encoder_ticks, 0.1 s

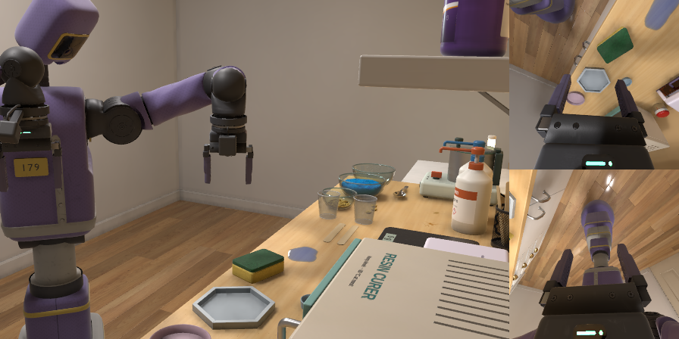R joints 115 15 -89 86 -70 98 -108, 353 3 236, 0 0 -100, 0 -100 0, 68. L joints -7 110 17 103 110 -94 -1, 290 347 206, -5 1 -100, 32 95 0, 68. Torso joints 410. Camera 1177 91 438, -92 32 -23, 33 94 2
3353,2219,1032,3021,1251,3158,819,68,1969,3297,2238,3215,3301,981,2036,68,410

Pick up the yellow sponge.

3353,2219,1032,3021,1251,3158,819,68,1919,3288,2236,3196,3269,1010,1919,68,410
